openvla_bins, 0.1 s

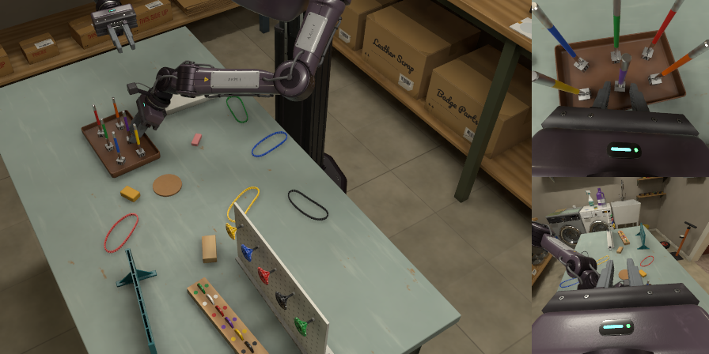R -366 -343 1541, 41 81 -42, -91 32 -28, 23. L -386 -125 1714, -60 67 43, -30 -69 66, 34. Base. Camera 1191, -1 -68 -73

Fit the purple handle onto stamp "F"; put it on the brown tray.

128 125 124 128 128 128 54 135 119 120 128 128 128 80 128 128 128
